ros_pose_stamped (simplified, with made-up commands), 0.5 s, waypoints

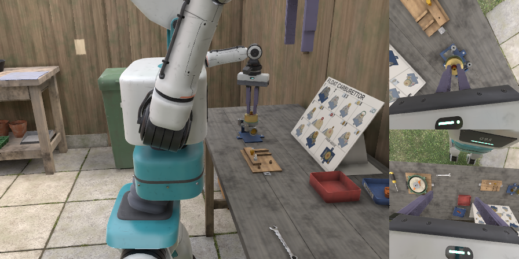R 360 -94 1342, 0 0 -100, 0 100 0, 128. L 371 525 979, -1 0 -100, -93 38 1, 17. Base. Camera 107 -919 1437, 1 94 -35, 100 -2 -2
right_pose: {position: {x: 0.3604, y: -0.0939, z: 1.3416}, orientation: {x: 0.001, y: 1.000, z: 0.001, w: 0.001}}
right_gripper: {position: 0.1280}
left_pose: {position: {x: 0.3714, y: 0.5253, z: 0.9787}, orientation: {x: 0.558, y: -0.830, z: -0.004, w: 0.002}}
left_gripper: {position: 0.0170}
base: {forward: 0.0000, left: 0.0000, turn_left: 0.000}

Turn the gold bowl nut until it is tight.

left_pose: {position: {x: 0.3715, y: 0.5254, z: 0.9790}, orientation: {x: 0.588, y: -0.809, z: -0.003, w: 0.000}}
left_gripper: {position: 0.0000}
base: {forward: 0.0000, left: 0.0001, turn_left: 0.000}
